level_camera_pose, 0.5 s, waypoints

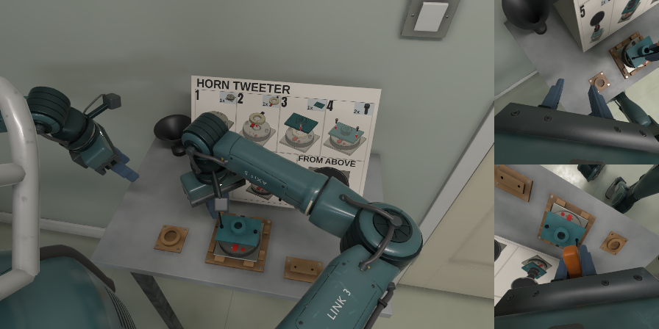R -85 586 404, 0 100 0, -88 0 -47, 15. L -281 536 483, 31 93 20, 55 0 -84, 47. Base. Camera 709, -3 74 67, 100 5 0
R479647351500600500412500453015 L430634371531593520555500416047 B500500500

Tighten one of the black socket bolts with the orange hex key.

R479647351500600500410500544000
